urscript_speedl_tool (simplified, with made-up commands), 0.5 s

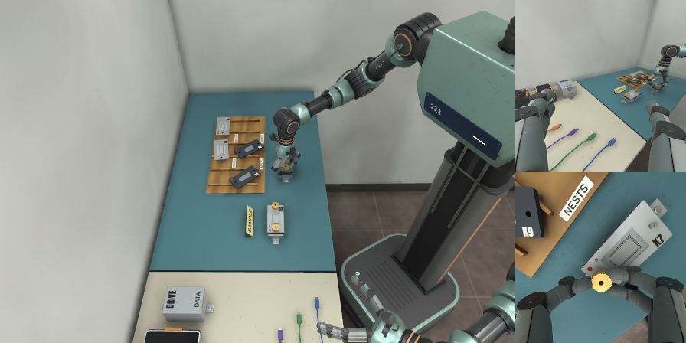R 64 1059 946, 0 100 0, 73 0 68, 18, tips 0 -18 129, 12 17 131, -12 16 131. L 161 870 345, -76 18 63, 64 0 77, 126, tips 0 75 145, 12 -74 147, -12 -74 147. Base. Camera 1095, -3 75 66, 100 4 0

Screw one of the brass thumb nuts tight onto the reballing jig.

right: speedl(in_tool([0.001, -0.002, -0.001, 0.01, 0.00, -1.10]), a=5)
right: rq_move(195)
right: set_thumb([0.000, -0.011, 0.001])
right: set_index([0.000, 0.010, 0.001])
right: set_middle([0.000, 0.015, -0.001])
left: speedl(in_tool([0.000, 0.000, 0.000, 0.00, 0.00, 0.00]), a=5)
left: rq_move(0)
left: set_thumb([0.000, 0.000, 0.000])
left: set_index([0.000, 0.000, 0.000])
left: set_middle([0.000, 0.000, 0.000])
set_base([0.000, 0.000, 0.000])
